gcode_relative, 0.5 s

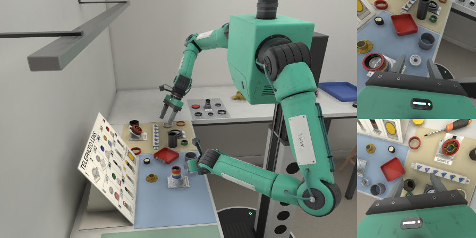R 430 -230 143, 44 21 -87, 43 -90 0, 73. L 329 59 54, 21 -76 -62, -96 -27 0, 60. Base. Camera 482 1045 776, -8 -89 -44, -100 10 -1

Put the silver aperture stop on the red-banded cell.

T2 G91 G1 X4.2 Y-17.1 Z-31.4
